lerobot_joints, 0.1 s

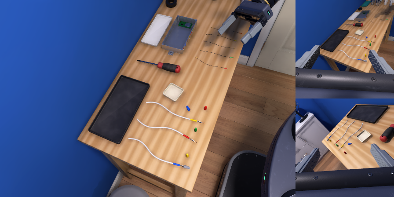R joints 35 10 -3 102 50 79 85, 429 -290 218, 40 82 -40, 71 -56 -43, 110. L joints 43 -3 -1 106 56 84 45, 391 312 289, 56 -76 -33, -82 -48 -31, 106. Torso joints 431. Camera 391 322 811, 29 -41 -86, -90 -42 -11
{"right_j1.pos": 34.7, "right_j2.pos": 10.4, "right_j3.pos": -3.1, "right_j4.pos": 102.2, "right_j5.pos": 50.2, "right_j6.pos": 79.1, "right_j7.pos": 85.4, "right_grip.pos": 100, "left_j1.pos": 43.1, "left_j2.pos": -2.7, "left_j3.pos": -1.4, "left_j4.pos": 106.0, "left_j5.pos": 55.8, "left_j6.pos": 83.8, "left_j7.pos": 44.9, "left_grip.pos": 96, "t1.pos": 430.7}

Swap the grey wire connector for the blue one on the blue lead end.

{"right_j1.pos": 34.7, "right_j2.pos": 10.4, "right_j3.pos": -3.1, "right_j4.pos": 102.2, "right_j5.pos": 50.2, "right_j6.pos": 79.1, "right_j7.pos": 85.4, "right_grip.pos": 100, "left_j1.pos": 40.4, "left_j2.pos": -3.6, "left_j3.pos": 1.4, "left_j4.pos": 107.9, "left_j5.pos": 50.1, "left_j6.pos": 76.1, "left_j7.pos": 38.5, "left_grip.pos": 60, "t1.pos": 430.6}
